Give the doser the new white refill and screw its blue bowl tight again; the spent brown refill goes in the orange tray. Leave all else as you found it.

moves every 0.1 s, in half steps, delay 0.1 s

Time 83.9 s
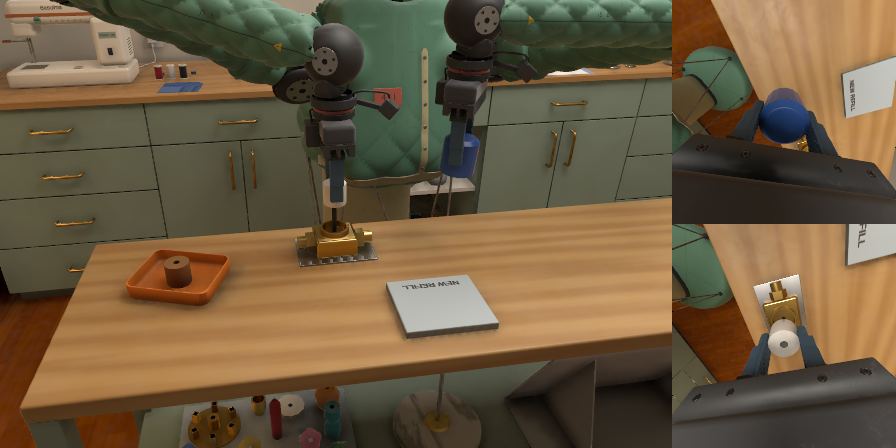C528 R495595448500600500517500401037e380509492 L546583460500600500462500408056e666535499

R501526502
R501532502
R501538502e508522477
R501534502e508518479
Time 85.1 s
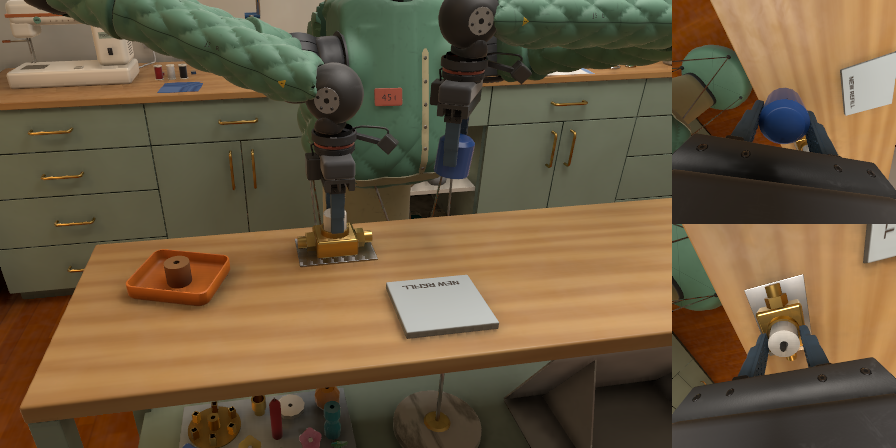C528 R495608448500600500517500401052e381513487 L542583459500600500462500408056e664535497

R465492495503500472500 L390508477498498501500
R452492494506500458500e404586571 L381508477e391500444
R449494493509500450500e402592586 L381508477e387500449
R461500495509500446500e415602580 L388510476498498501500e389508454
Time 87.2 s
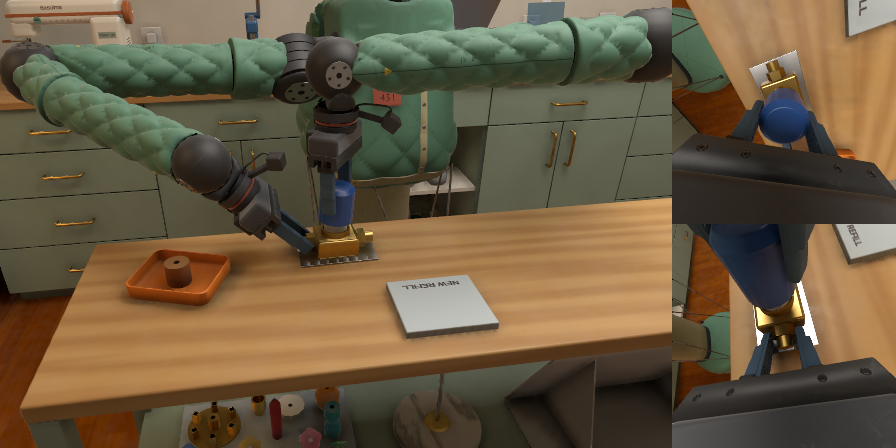C528 R484616446570570512518500402032e348558517 L496600448500600500464500407056e619540476

L501520502
L501508502
hold
hold
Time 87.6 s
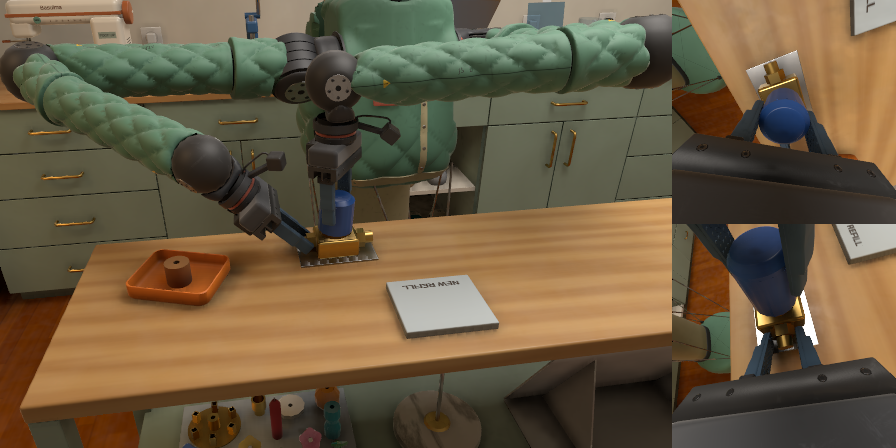C528 R484616446570570512518500402032e348558517 L496604448500600499464499407055e619543475

L503500501
L503494501
L503492501
L503494501
L502498504
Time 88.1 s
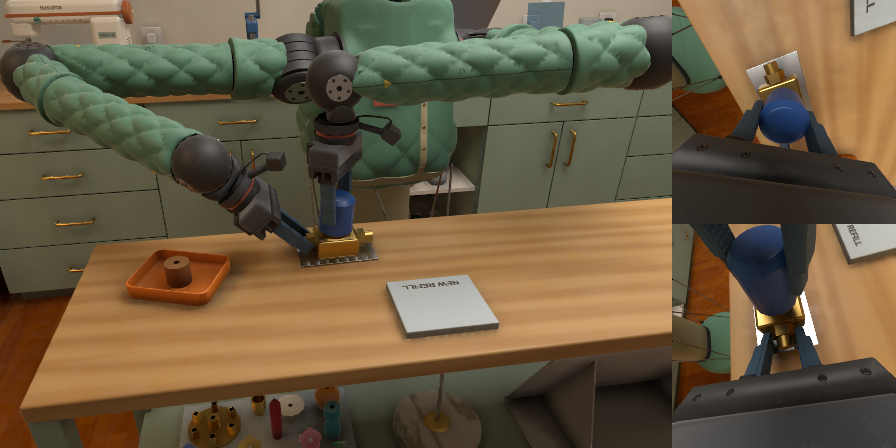C528 R484616446570570512518500402032e348558517 L496603448500600500464500407055e619543475

L502504504
L501504502
L501506502
L501508502
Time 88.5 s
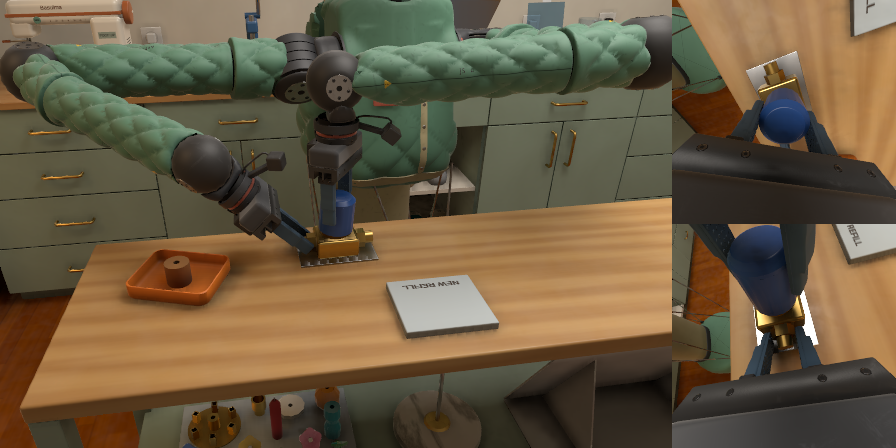C528 R484616446570570512518500402032e348558517 L496603448500600499464499407056e619543475

hold
hold
L501500502e495504498
L501494502
hold
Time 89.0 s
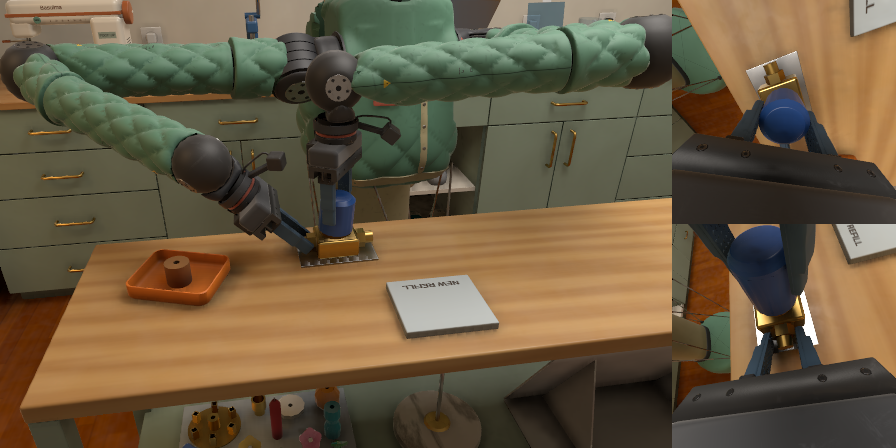C528 R484616446570570512518500402032e348558517 L496603448500600499464499407055e619542475

hold
L502498504
L502502504
L502506504
L501508502
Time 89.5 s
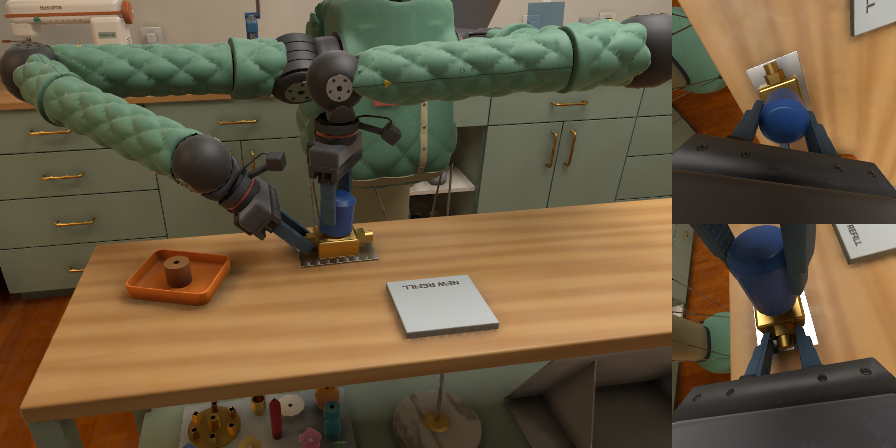C528 R484616446570570512518500402032e348558517 L496603448500600499464499407055e619542475

hold
hold
L501506502500500496500
L501502502499500492500
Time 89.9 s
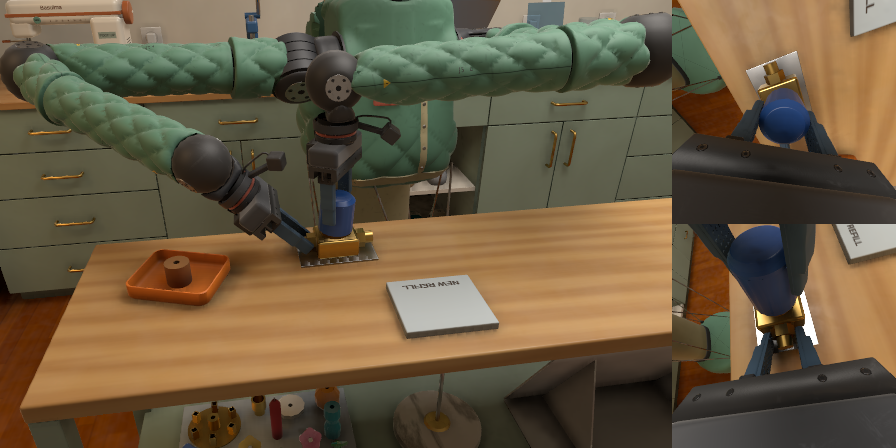C528 R484616446570570512518500402032e348558517 L496603448500600499464499407055e619542475

L501502502496500491500
L502502504497500493500
L502502504
L503502501
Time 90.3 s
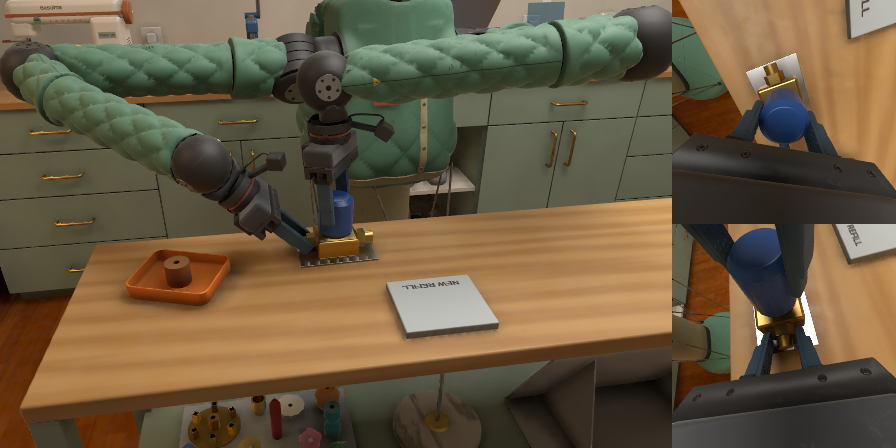C528 R484616446570570512518500402032e348558517 L495604448506600497463500407056e615539475

hold
hold
R499498503 L501496502
hold
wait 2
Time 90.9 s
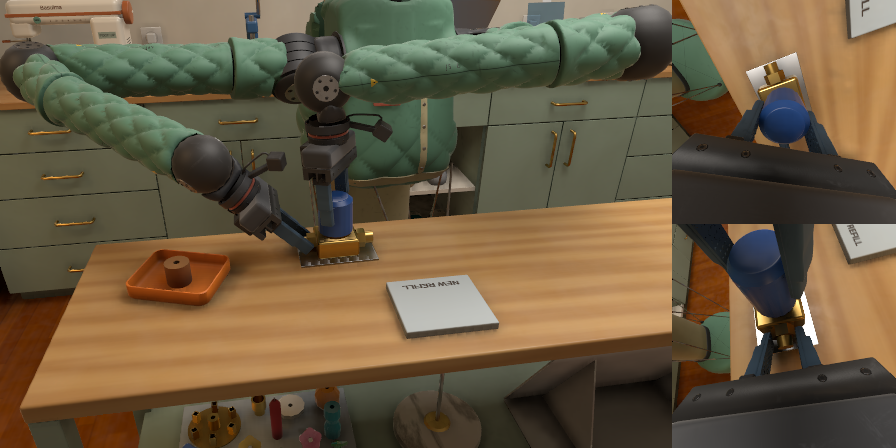C528 R484616446570570512518500402032e348558517 L495604448507600497464500407055e615539475

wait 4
L502496504500500500510
hold
hold
hold
L501498502501500502500
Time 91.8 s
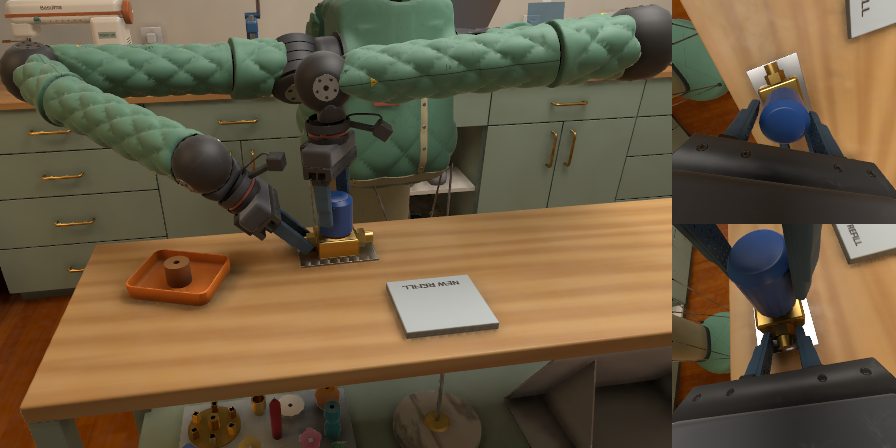C528 R484616446570570512518500402032e348558517 L495604448507600497464500407065e615539475

L498502501504500509500
L499504503504500514500
L501502502502500510500
L503498501502500504500
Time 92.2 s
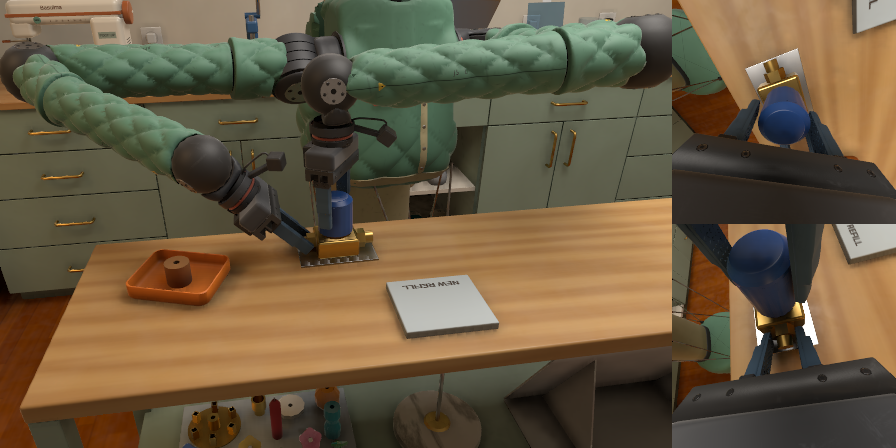C528 R484616446570570512518500402032e348558517 L495605448501600499464500407065e617542475

hold
hold
L502496504500490500478
hold
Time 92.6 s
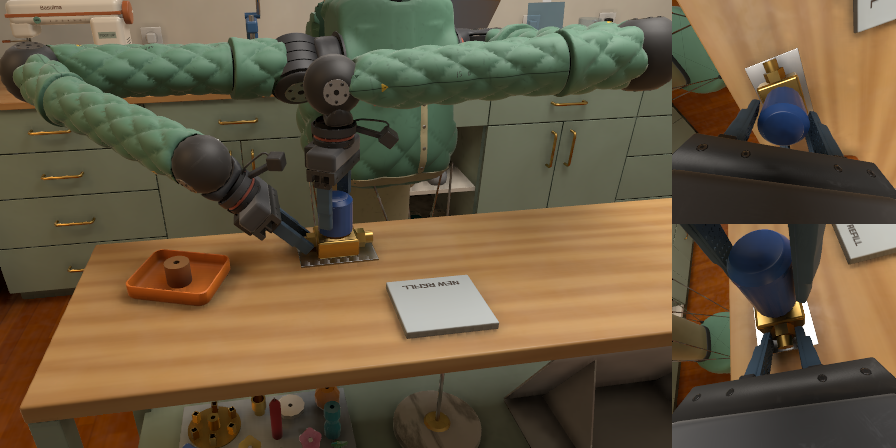C528 R484616446570570512518500402032e348558517 L495605448500600500464500407065e618543475

L501498502500532500500
L501498502500580500500
L501498502500606500500e495528493
L501498502500610500500
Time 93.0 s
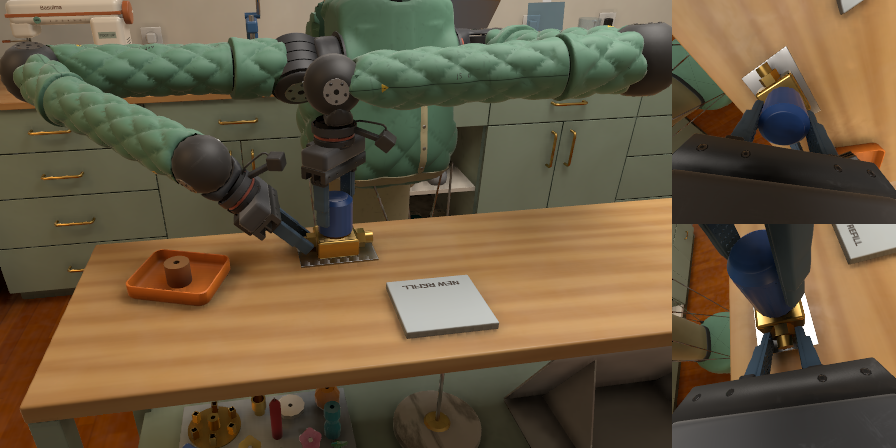C528 R484616446570570512517500402032e348558517 L495605448500600500427500431056e618546474

L501498502500608500500
L501498502500608500500e493528494
L501498502500612500500
L501498502500612500500e496526495
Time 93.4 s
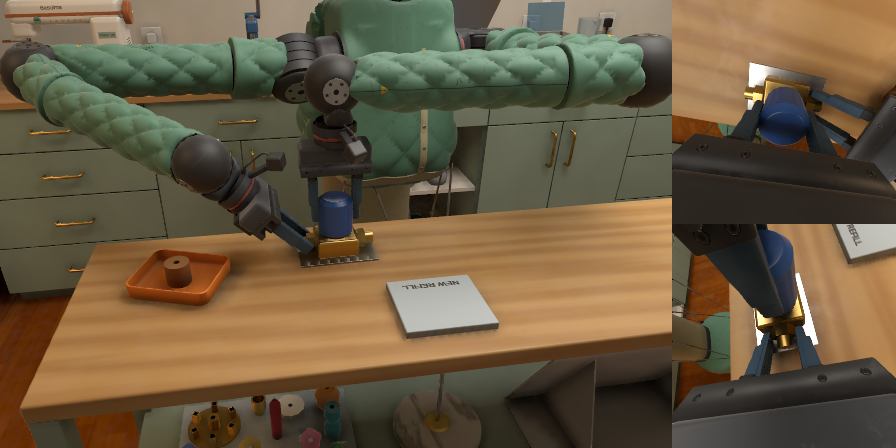C528 R484616446570570512517500402032e348558517 L495605448500600500400500494056e619550474

L501498502500612500500
L501498502500610500500e494522496
L501498502500612500500
L501498502500610500500e494522496
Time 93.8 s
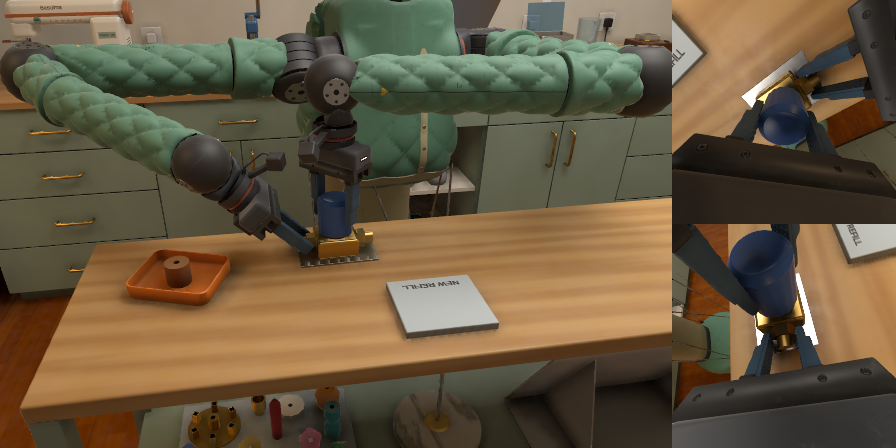C528 R484616446570570512517500402032e348558517 L495605448500600500428500569056e619553473

L501498502500610500500
L501498502500610500500e489518496
L501498502500610500500
L499498503500610500500
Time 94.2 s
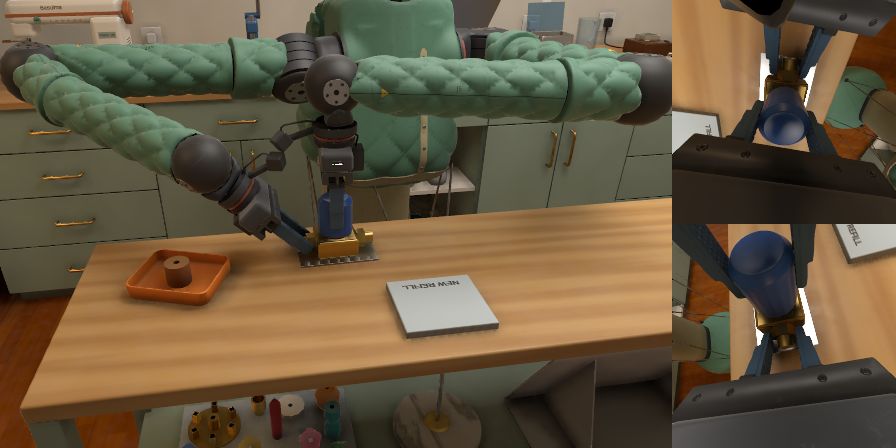C528 R484616446570570512517500402032e348558517 L495605448500600500510500599056e619557473

L501498502500612500500e492518497
L501498502500612500500
L501498502500612500500
L501498502500610500500e492516497
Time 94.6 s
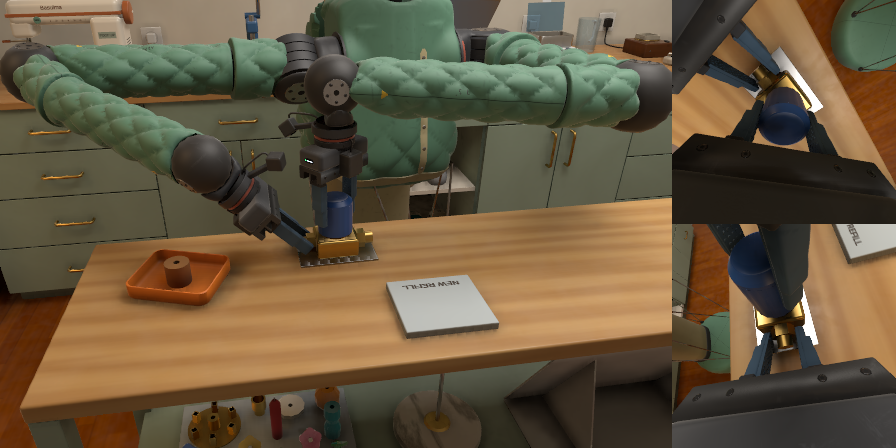C528 R484616446570570512517500402032e348558517 L495605448500600500580500560056e618560473

L502498504500612500500
L502498504500608500500
L502498504500608500500e490510498
L502498504500608500510
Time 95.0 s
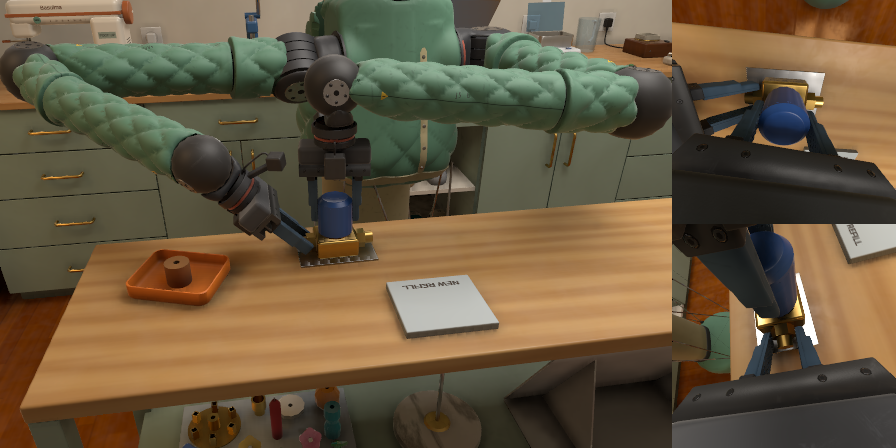C528 R484616446570570512517500402032e348558517 L495605448500600500599500483056e618562472

L502498504500582500509
L502498504500544500500
L501496502500484500500
L501494502500426500500e493494499
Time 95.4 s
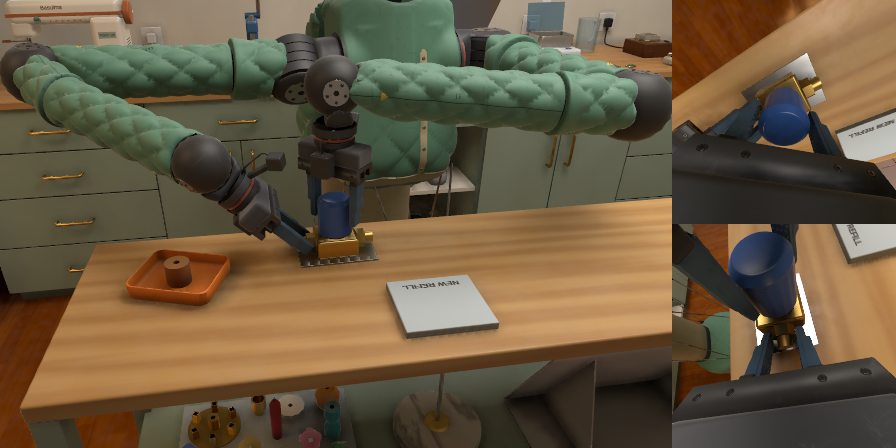C528 R484616446570570512517500402032e348559517 L495605448500600500585500448065e618563472

L501494502500396500500
L501496502500390500500
L501496502500392500500
L501496502500390500500e493494499
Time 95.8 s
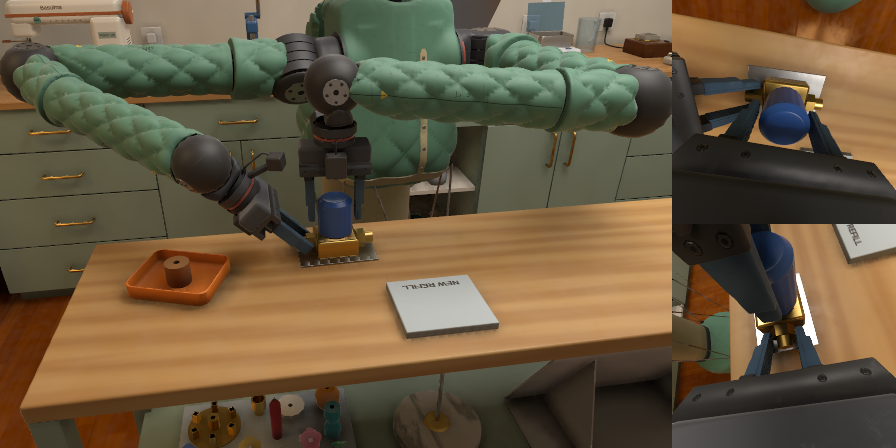C528 R484616446570570512517500402032e348558517 L495605448500600500596500529065e618561472

L502496504500388500500
L502496504500388500500e496490500
L503498501500388500500
L503498501500390500500
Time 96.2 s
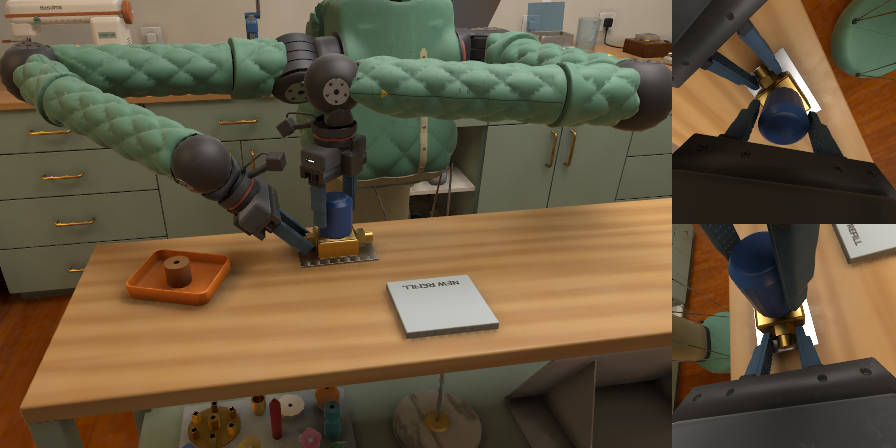C528 R484616446570570512517500402032e348558517 L495604448500600500553500585065e618559473

L501498502500390500500e496492500
L501496502500390500500
L501496502500390500500
L502496504500390500500e496492500
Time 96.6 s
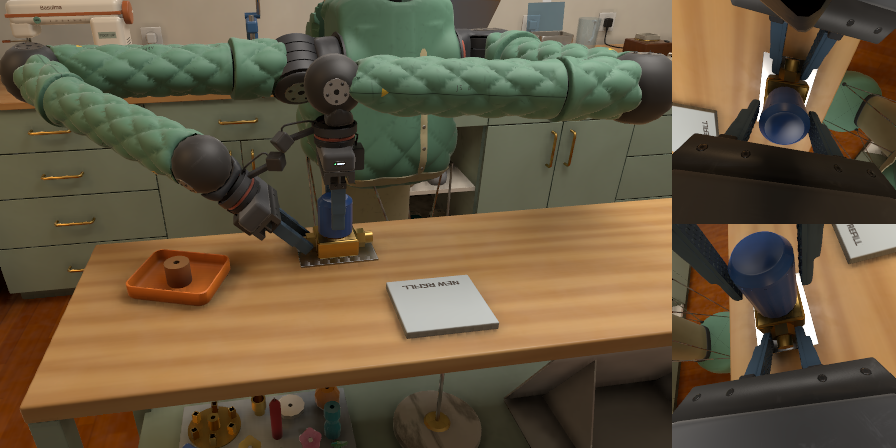C528 R484616446570570512517500402032e348558517 L495605448500600500475500597065e619556473

L502496504500390500500
L502496504500388500500
L501498502500390500500e491488499
L501498502500388500500
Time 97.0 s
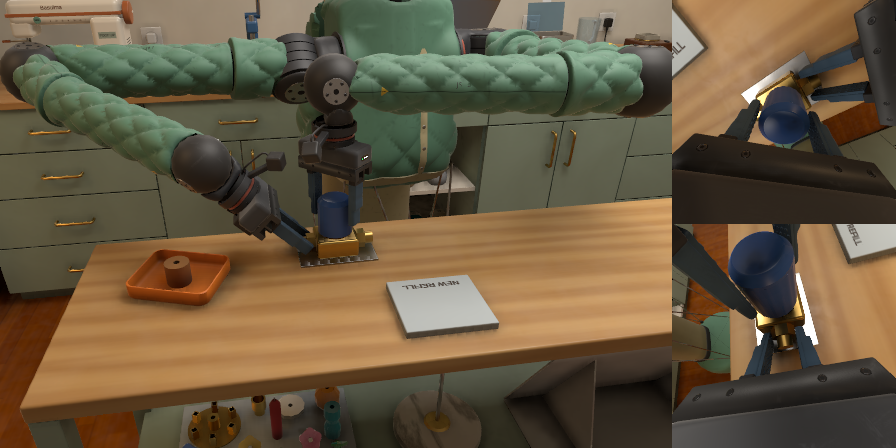C528 R484616446570570512517500402032e348558517 L495605448500600500408500539065e619552474

L501496502500390500500
L502498504500388500500e494488501
L501496502500390500500
L501496502498390501500e496484502
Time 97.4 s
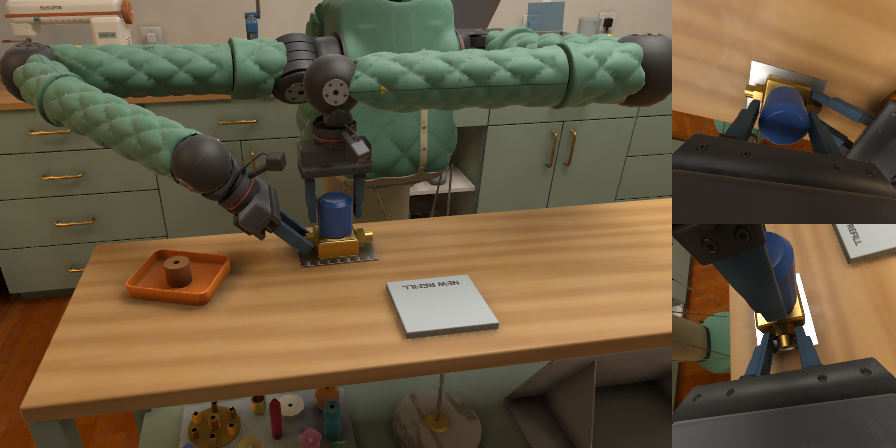C528 R484616446570570512517500402032e348558517 L495605448500600500409500459065e618548474

L501496502498390501500
L502498504500390500500e492482501
L502498504501420502500
L501496502500460500500
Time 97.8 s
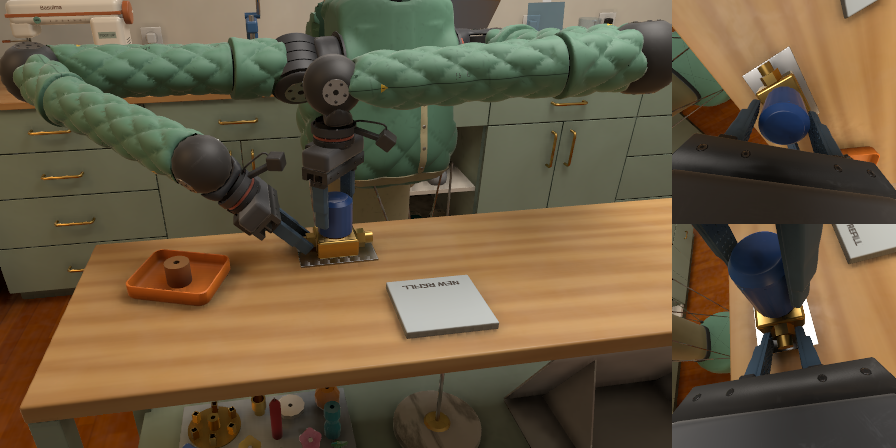C528 R484616446570570512517500402032e348558517 L495605448500600500460500409065e618543475

L501496502500490500500
hold
L501498502500500500479
L502498504500494500500
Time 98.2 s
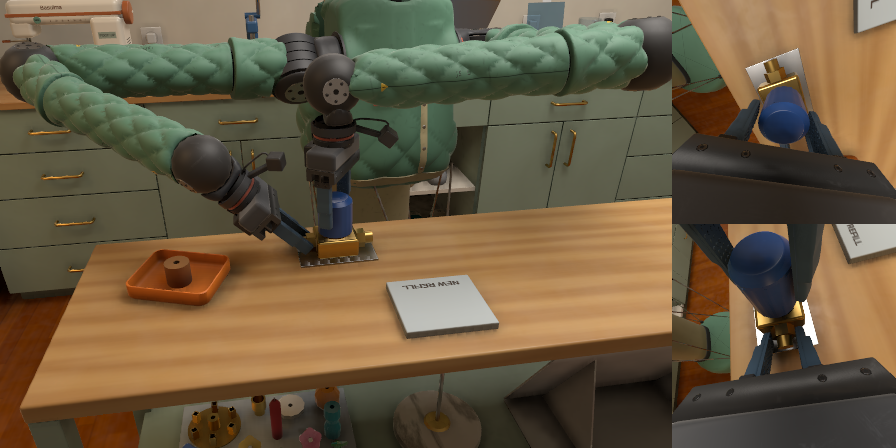C528 R484616446570570512517500402032e348558517 L495605448500600500464500407065e618543475

L502498504498486501500
L503496501498514501500
L503496501500564500500
L503496501498598501500e498526494
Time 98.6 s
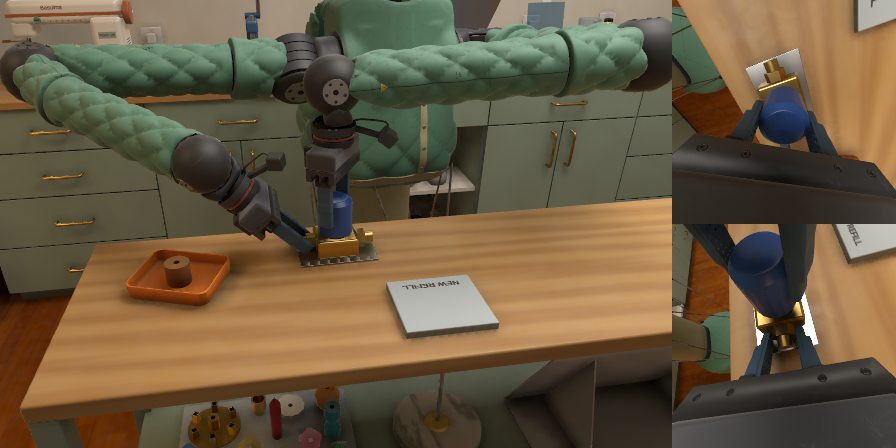C528 R484616446570570512517500402032e348558517 L495605448500600500457500410056e618543475

L501496502498608501500
L501496502500610500500
L501496502500610500500e493526494
L501496502500608500500
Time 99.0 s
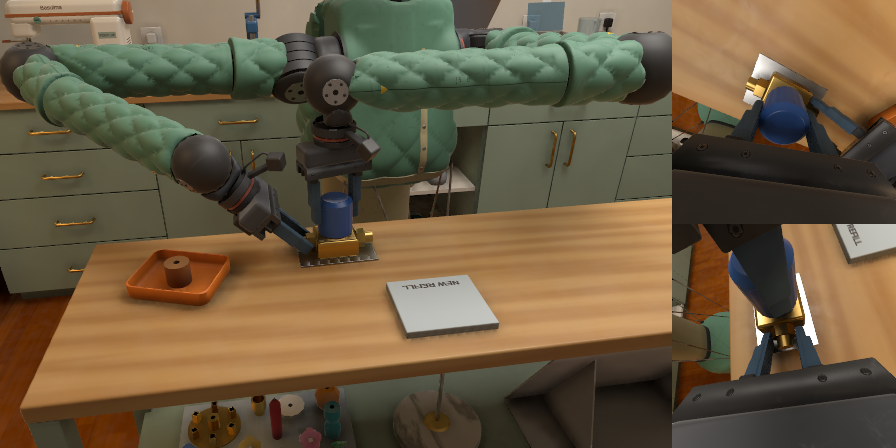C528 R484616446570570512517500402032e348558517 L495605448500600500403500478056e618549474

L501496502500608500500
L501496502500612500500e491524495
L501496502500612500500
L501496502500610500500e494520496
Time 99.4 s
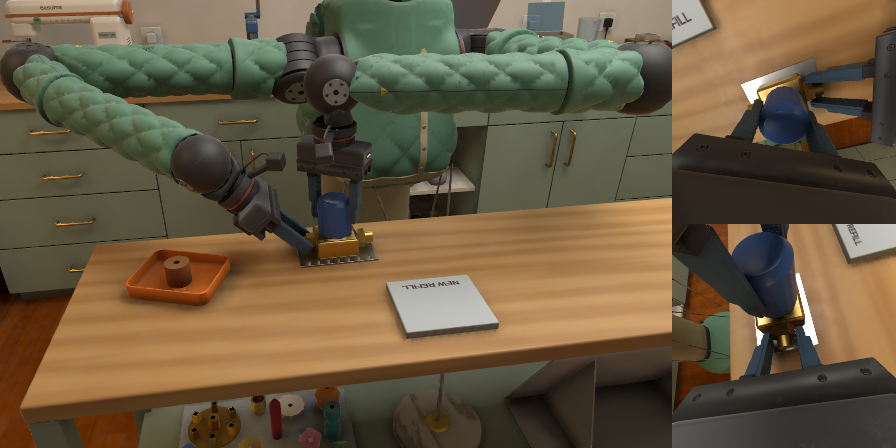C528 R484616446570570512517500402032e348559517 L495605448500600500417500556056e619553473

L501496502500610500500
L501496502500610500500
L501496502500610500500e489518496
L499496503500610500500
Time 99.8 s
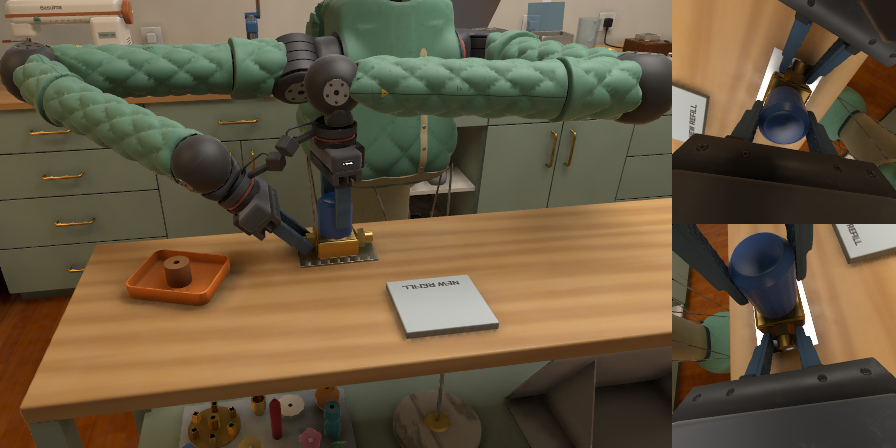C528 R484616446570570512517500402032e348558517 L495605448500600500483500599056e619556473

L499496503500610500500
L499496503500612500500e492516497
L500496504500610500500
L500496504500610500500
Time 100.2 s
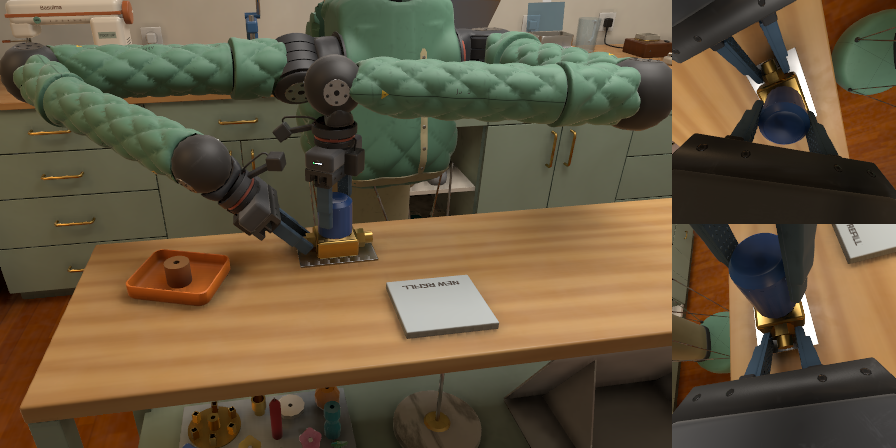C528 R484616446570571512517500402032e348558517 L495605448500600500552500585056e619558473

L500496504500610500500
L502496504500608500500e488512497
L502496504500608500500
L502496504500610500500
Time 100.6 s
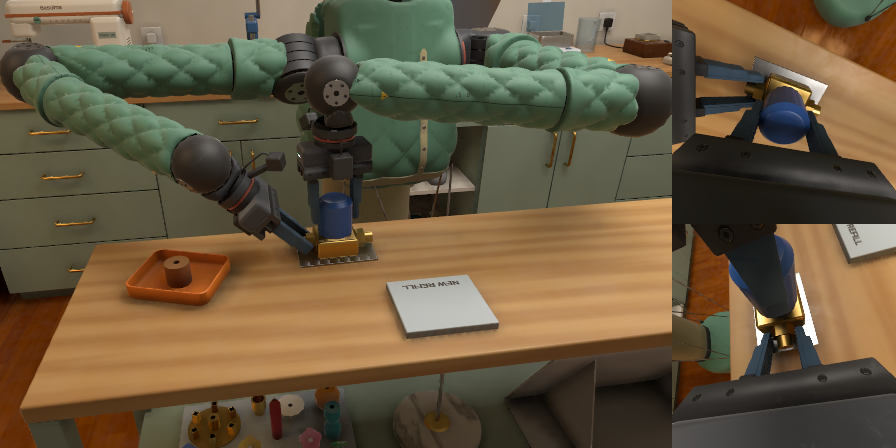C528 R484616446570570512517500402032e348559517 L495605448500600500599500511056e618562473

L502496504500610500500e488510497
L502496504500594500510
L502496504500560500509
L502496504500508500500
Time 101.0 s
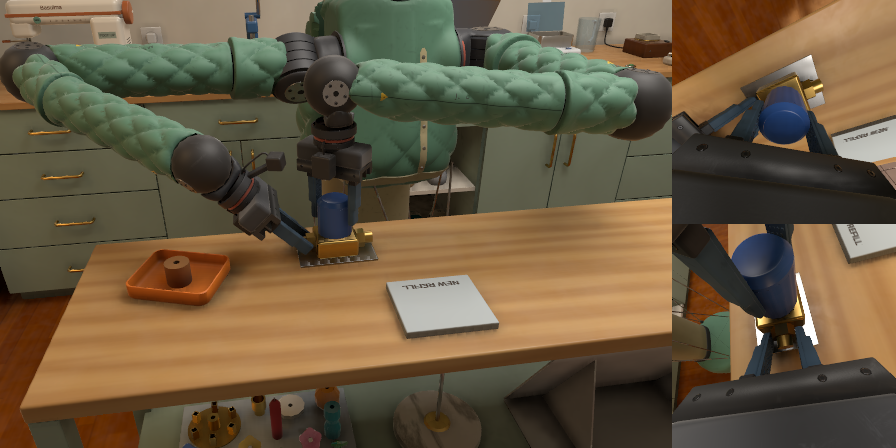C528 R484616446570570512517500402032e348558517 L495605448500600500587500451064e618563472

L502496504500448500500
L501498502500406500500e493496499
L503498501500390500500
L503496501500392500500
